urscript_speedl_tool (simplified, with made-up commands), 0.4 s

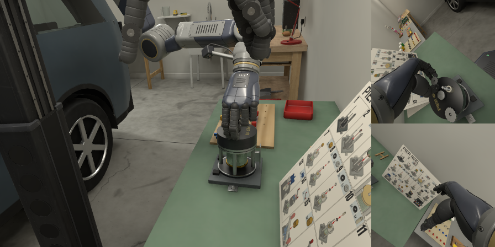R 1 40 257, 0 100 0, 100 0 -8, 96, tips 15 -12 123, 21 106 124, 4 106 125, -13 107 122, -28 104 102. L 91 294 579, 0 100 1, 38 -1 92, 17, tips 15 -30 124, 23 -62 125, 6 -63 125, -10 -40 60, -21 -40 54. Base. Camera 1288, -3 42 91, 100 8 0

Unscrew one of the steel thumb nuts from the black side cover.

right: speedl(in_tool([0.000, 0.000, 0.000, 0.00, 0.00, 0.00]), a=5)
right: rq_move(0)
right: set_thumb([0.000, 0.000, 0.000])
right: set_index([0.000, 0.000, 0.000])
right: set_middle([0.000, 0.000, 0.000])
right: set_ring([0.000, 0.000, 0.000])
right: set_little([0.000, 0.000, 0.000])
left: speedl(in_tool([0.000, -0.001, -0.002, 0.00, 0.01, -1.91]), a=5)
left: rq_move(249)
left: set_thumb([0.001, -0.007, -0.003])
left: set_index([0.000, 0.003, 0.000])
left: set_middle([0.000, 0.004, -0.003])
left: set_ring([0.000, -0.002, -0.003])
left: set_little([-0.001, -0.002, -0.003])
set_base([0.000, 0.000, 0.000])
